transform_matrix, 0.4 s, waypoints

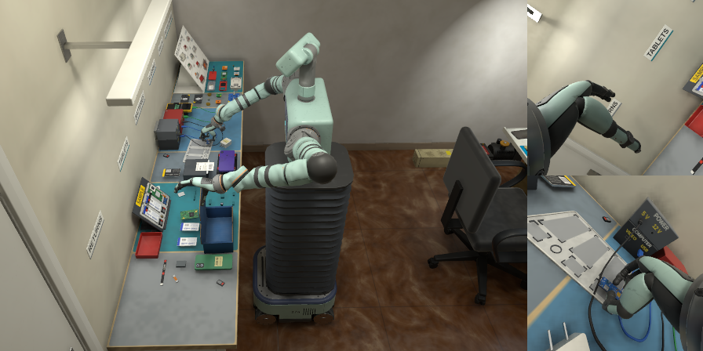R 460 -416 15, 0 7 -100, 100 -8 0, 7, tips 14 25 91, 15 51 92, 6 38 53. L 424 395 395, 56 6 -82, -82 17 -55, 81, tips 13 10 103, 18 -89 104, 3 -89 105. Base. Camera 186 1482 1450, -1 -75 -66, -100 1 0
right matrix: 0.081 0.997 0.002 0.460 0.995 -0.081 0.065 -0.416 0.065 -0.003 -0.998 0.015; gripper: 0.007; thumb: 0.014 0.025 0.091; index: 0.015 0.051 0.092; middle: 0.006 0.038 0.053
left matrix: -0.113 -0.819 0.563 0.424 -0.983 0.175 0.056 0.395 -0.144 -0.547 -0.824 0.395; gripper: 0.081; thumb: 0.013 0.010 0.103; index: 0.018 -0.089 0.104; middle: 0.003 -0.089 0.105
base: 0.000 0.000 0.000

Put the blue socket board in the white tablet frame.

right matrix: 0.083 0.997 0.003 0.460 0.995 -0.083 0.064 -0.416 0.064 -0.002 -0.998 0.012; gripper: 0.000; thumb: 0.014 0.029 0.088; index: 0.016 0.045 0.089
left matrix: -0.113 -0.818 0.563 0.424 -0.983 0.175 0.057 0.395 -0.145 -0.547 -0.824 0.395
